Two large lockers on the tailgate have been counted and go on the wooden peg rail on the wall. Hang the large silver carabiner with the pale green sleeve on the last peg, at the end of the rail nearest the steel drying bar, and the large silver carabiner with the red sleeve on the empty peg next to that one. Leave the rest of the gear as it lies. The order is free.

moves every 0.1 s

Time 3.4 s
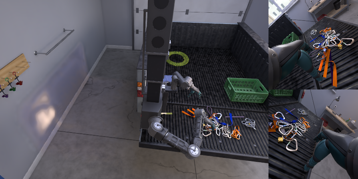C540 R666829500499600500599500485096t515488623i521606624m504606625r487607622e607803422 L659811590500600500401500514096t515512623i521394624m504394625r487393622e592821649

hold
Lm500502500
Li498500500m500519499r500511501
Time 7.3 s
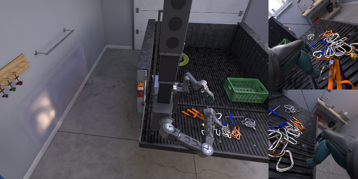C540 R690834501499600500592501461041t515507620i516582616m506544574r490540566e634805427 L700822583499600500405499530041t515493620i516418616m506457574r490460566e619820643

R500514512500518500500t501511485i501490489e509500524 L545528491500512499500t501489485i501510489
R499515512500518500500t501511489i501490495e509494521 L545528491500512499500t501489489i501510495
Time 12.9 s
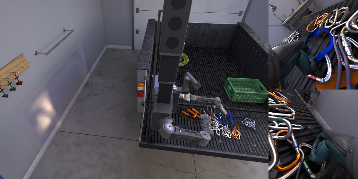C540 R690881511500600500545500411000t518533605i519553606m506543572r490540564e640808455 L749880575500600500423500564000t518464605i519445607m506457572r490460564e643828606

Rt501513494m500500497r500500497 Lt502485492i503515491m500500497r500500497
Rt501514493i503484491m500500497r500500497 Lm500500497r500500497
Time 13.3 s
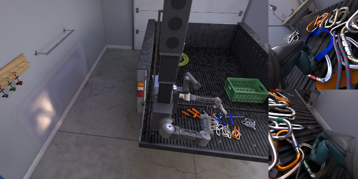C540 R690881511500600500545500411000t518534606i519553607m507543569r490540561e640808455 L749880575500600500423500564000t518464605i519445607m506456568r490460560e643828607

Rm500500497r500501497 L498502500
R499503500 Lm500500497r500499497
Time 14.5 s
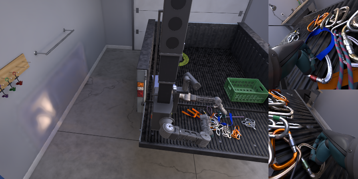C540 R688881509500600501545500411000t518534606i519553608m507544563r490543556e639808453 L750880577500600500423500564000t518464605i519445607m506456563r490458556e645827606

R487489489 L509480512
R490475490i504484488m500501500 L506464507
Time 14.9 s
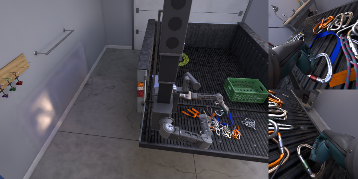C540 R683873505500600501545501411000t517534606i519553608m507545563r490543556e640805445 L752868580501600500423501564000t518464605i519445607m506456563r490458556e647823608

R501450491501500496500e504468483 L495452492502502494500
R503450486501499494500e503460480 L490452484504503491500
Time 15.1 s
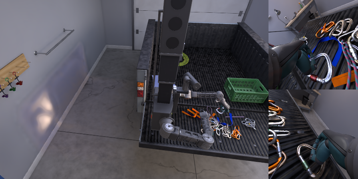C540 R683863504503600501546500411000t517534606i519553608m507545563r490543556e640799442 L752858579505600501424503565000t518464605i519445607m506456563r490458556e646822611

R506451478502499490500e499451472 L484453477505503487500
R508451473503499488500e494457467 L481454473505504484500
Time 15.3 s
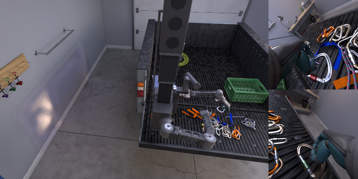C540 R685853500509600502546498411000t517534606i519553608m507545563r490543556e640789437 L749848575514599505426507567000t518464605i519445607m506456563r490458556e643823615

R510452469504499486500e488467462 L480456472506505483500
R511453469504499485500e484474460 L480456471506505483500
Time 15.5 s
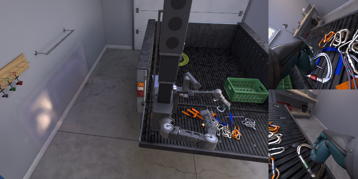C540 R687843494519598505547496412000t517534606i519553608m507545563r490543556e638782429 L745839569526596508429513569000t518464605i519445607m506456563r490458556e640824618

R512453468504499485500e482478463 L480456471506505483500
R512453468504499485500e479480463 L480456471506505483500
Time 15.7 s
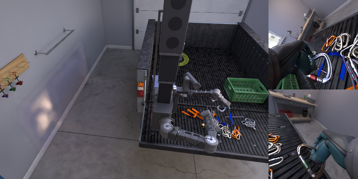C540 R690833488529595508547493412000t517534606i519553608m507545563r490543556e634777421 L741830564538592511434518572000t518464605i519445607m506456563r490458556e639825620

R511453468504499485500e477481465 L480456471506504483500
R511453468504498484500 L480457471506504483500
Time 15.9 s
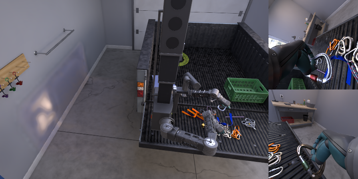C540 R692823481539591511547491412000t517534606i519553608m507545563r490543556e629773414 L738821558549586514438523575000t518464605i519445607m506456563r490458556e639825621

R512453468504498484500 L480456472506505482500
R512454468504499484500 L481457472506505482500
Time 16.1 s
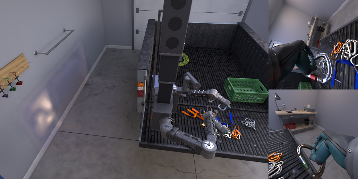C540 R695814475549586514547488413000t517534606i519553608m507545563r490543556e624771407 L734812552560578516444527578000t518464605i519445607m506456563r490458556e639824621

R512453469504499484500 L481457472506505483500
R512454468503499484500 L481457472506505483500
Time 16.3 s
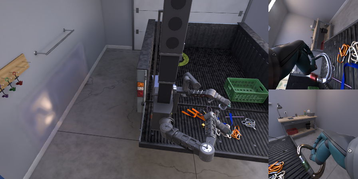C540 R698804468558580517546485412000t517534606i519553608m507545563r490543556e618770401 L730803547570570517450531581000t518464605i519445607m506456563r490458556e640823620

R512453468504499484500 L480457472506505483500
R511454468504499485500 L480457472506504482500
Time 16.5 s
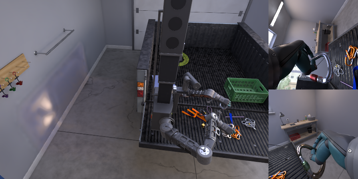C540 R700794462567572519545482412000t517534606i519553608m507545563r490543556e613770396 L727794541578560517457533584000t518464605i519445607m506456563r490458556e642822618

R511454468504498485500 L481457472506504482500
R512454468504498484500e473499482 L481457471506505482500
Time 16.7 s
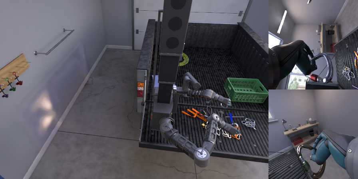C540 R703784456573564522544480412000t517534606i519553608m507545563r490543556e607770392 L723785535586549517463534586000t518464605i519445607m506456563r490458556e644821615

R513454468504499484500e475499484 L482457472507505483500
R512454469504499484500e478500487 L482457472507505483500
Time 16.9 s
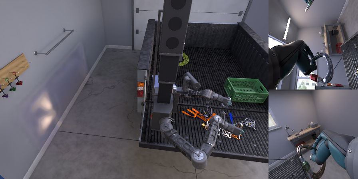C540 R706775449580555524542477412000t517534606i519553608m507545563r490543556e602769389 L719775529592537516471534589000t518464605i519445607m506456563r490458556e647818612

R512455468504499484500e480502489 L482458472506504482500
R512455468504498484500e482502491 L481458472506505482500
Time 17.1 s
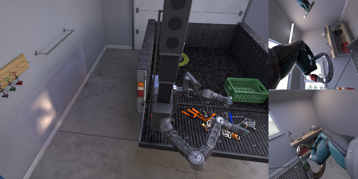C540 R708765443585545526540475412000t517534606i519553608m507545563r490543556e598770387 L716766524596525514478534592000t518464605i519445607m506456563r490458556e650815609

R512456469504498484500e486503493 L482460473506505483500
R512459472504499485500e490501495 L484462476506504484500
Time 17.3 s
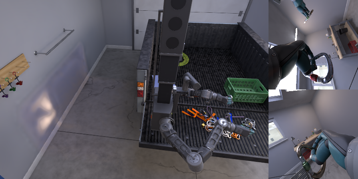C540 R711755436589535528539473412000t517534606i519553608m507545563r490543556e594770385 L712758518599512512485532594000t518464605i519445607m506456563r490458556e653812606

R509469479503499489500 L488471482504503488500
R506479486502499493500 L492481488503502492500t502485493i503515490r500499499
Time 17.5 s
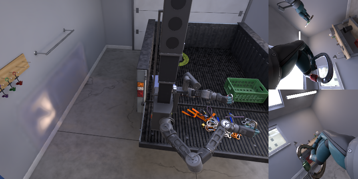C540 R713748432592527530537471412000t517534606i519553608m507545563r490543556e593770385 L709751514599502510490530595000t518464605i519445607m506456563r490458556e654809603

R503490493 L497491494
L499497498
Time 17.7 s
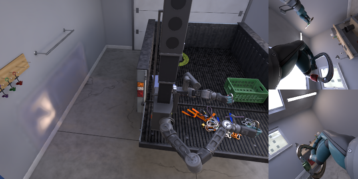C540 R714746430592524530537471412000t517534606i519553608m507545563r490543556e593770384 L708748512600499509492529595000t518464606i519445607m506456563r490457555e655808602

hold
hold
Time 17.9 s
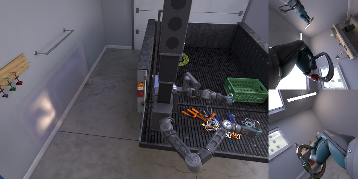C540 R714746430592524530537471412000t517534606i519553608m507545563r490543556e593770384 L708748512600499509492529595000t518464606i519445608m506456563r490457555e655808602

hold
B499500497
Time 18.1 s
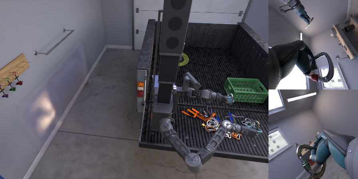C540 R714746430592524530537471412000t517534606i519553608m507545563r490543556e593770384 L708748512600499509492529595000t518464606i519445608m506456563r490457555e655808602

R500500500 B497500491
B494500484
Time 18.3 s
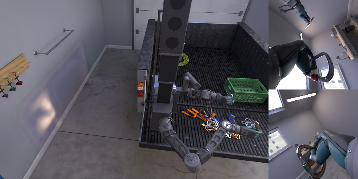C540 R712746428593524529535471411000t517534606i519553608m507545563r490543556e591770384 L707748510600499507493529595000t518464606i519445608m506456563r490457555e655808601

B492500477
B490500471
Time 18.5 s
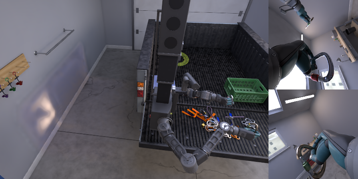C540 R707746423594524526532471410000t517534606i519553608m507545563r490543556e585770384 L705748505600499504496529596000t518464606i519445608m506456563r490457555e656808599

B488500464
B485499458
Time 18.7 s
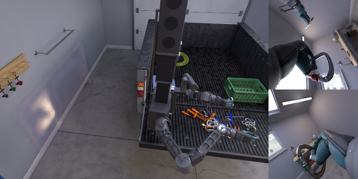C540 R699746416595524521527471408000t517534606i519553608m507545563r490543556e576770383 L702748498600499499501529596000t518464606i519445608m506456563r490457555e657808594

B483498452
B480498447
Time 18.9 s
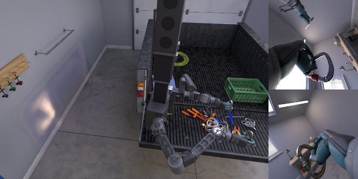C540 R687746406596524514521471407000t517534606i519553608m507545563r490543556e564770382 L696748488600499492508529595000t518464606i519445608m506456563r490457555e659808588

B478497441
B475495436
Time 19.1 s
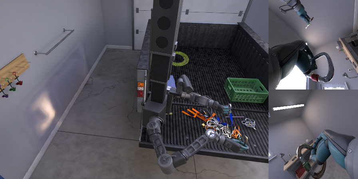C540 R672746396597524506513471405000t517534606i519553608m507545563r490543556e548770383 L688748477599499483516529594000t518464606i519445608m506456563r490457555e659808580

B473493431
B470492427
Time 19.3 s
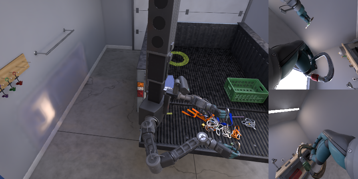C540 R653746385597524496503471404000t517534606i519553608m507545563r490543556e529770384 L677748464596499474525529592000t518464606i519445608m506456563r490457555e659808570

B468489423
B467486419
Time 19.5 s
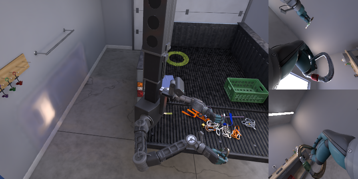C540 R630746375596524485493471405000t517534606i519553608m507545563r490543556e507770388 L662748451593499463535529589000t518464606i519445608m506456563r490457555e656808558

B466484416
Li504515489 B465482414
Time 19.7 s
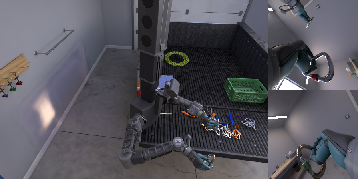C540 R603745365594524474481471406000t517534606i519553608m507545563r490543556e483770393 L644748437588499452546529584000t518464606i519445608m506456563r490457555e652808545

B465478412
B466475411
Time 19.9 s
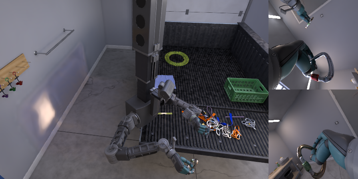C540 R574746359590524462470471409000t517534606i519553608m507545563r490543556e459770401 L624748425581499442556529578000t518464606i519445607m506456563r490457555e645808531

B466473410
B468471409
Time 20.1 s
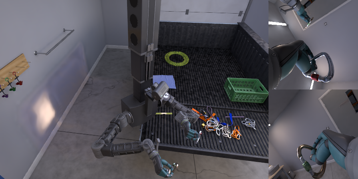C540 R543745354584524451458471414000t517534606i519553608m507545563r490543556e435770412 L601748413573499432565529570000t518464606i519445607m506456563r490457555e635808516

B470468409
B473467409
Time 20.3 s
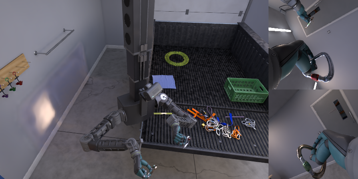C540 R512746353577524441447471420000t517534606i519553608m507545563r490543556e411770424 L577748404564499423574529561000t518464606i519445607m506456563r490457555e624808502

Rt503513493 B475466411
B478466412
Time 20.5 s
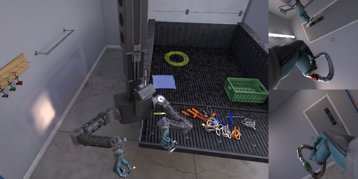C540 R481746354569524432438471427000t517534606i519553608m507545563r490543556e390770438 L551748397553499415581529551000t518464606i519445607m506456563r490457555e611808488

B481466414
B484466417
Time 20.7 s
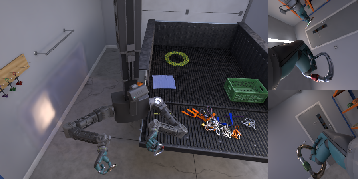C540 R451746358560524424429471435000t517534606i519553608m507545563r490543556e371770453 L527748392543499410587529541000t518464606i519445607m506456563r490457555e597808475

B487467420
B489469424
